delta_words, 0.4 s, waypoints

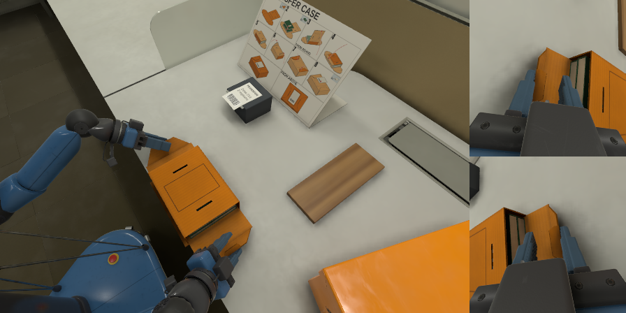R -31 623 135, 39 62 68, 49 49 -72, 37. L -242 623 442, 78 62 11, 49 -49 -72, 37. Base. Camera 1416, -3 85 53, 100 3 0

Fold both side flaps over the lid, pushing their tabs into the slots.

R left 6 up 8 away 8 tipaway 3 tipleft 2 close 1 L right 6 up 9 near 8 tipnear 2 tipright 2 close 1 B500500500
